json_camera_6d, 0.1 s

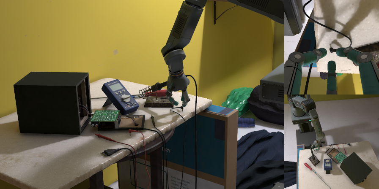R 166 31 2020, 17 76 62, -54 -46 71, 23, tips 0 -20 146, 17 9 146, -17 10 146. Camera 760, -4 -94 -33
{"arm": {"position": [0.166, 0.031, 2.020], "rotation": [-0.825, 0.458, -0.332, -0.538, -0.457, 0.708], "gripper": 0.023, "thumb": [0.000, -0.020, 0.146], "index": [0.017, 0.009, 0.146], "middle": [-0.017, 0.010, 0.146]}}

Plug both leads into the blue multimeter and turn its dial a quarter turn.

{"arm": {"position": [0.170, 0.044, 2.032], "rotation": [-0.825, 0.457, -0.332, -0.539, -0.458, 0.708], "gripper": 0.024, "thumb": [0.000, -0.020, 0.146], "index": [0.017, 0.009, 0.146], "middle": [-0.018, 0.009, 0.146]}}
